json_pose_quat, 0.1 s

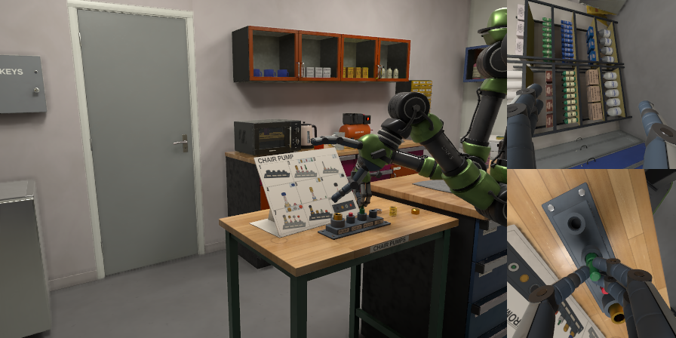R 516 -248 105, -4 6 -100, -56 83 7, 0, tips 0 -9 145, 12 10 147, -12 6 147. L 527 411 368, 87 36 -34, -31 -14 -94, 126, tips 0 75 145, 12 -74 147, -12 -74 147. Base. Camera 351 1280 537, 39 -90 -19, -92 -39 -2
{"right": {"position": [0.516, -0.248, 0.105], "rotation": [0.010, 0.292, -0.956, -0.033], "gripper": 0.000, "thumb": [0.000, -0.009, 0.145], "index": [0.012, 0.010, 0.147], "middle": [-0.012, 0.006, 0.147]}, "left": {"position": [0.527, 0.411, 0.368], "rotation": [0.477, -0.683, 0.451, -0.319], "gripper": 0.126, "thumb": [0.000, 0.075, 0.145], "index": [0.012, -0.074, 0.147], "middle": [-0.012, -0.074, 0.147]}, "base": [0.000, 0.000, 0.000]}

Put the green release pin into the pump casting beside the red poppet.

{"right": {"position": [0.516, -0.248, 0.098], "thumb": [0.000, -0.004, 0.142], "index": [0.012, 0.002, 0.144], "middle": [-0.012, 0.004, 0.146]}, "left": {"position": [0.527, 0.411, 0.367]}}
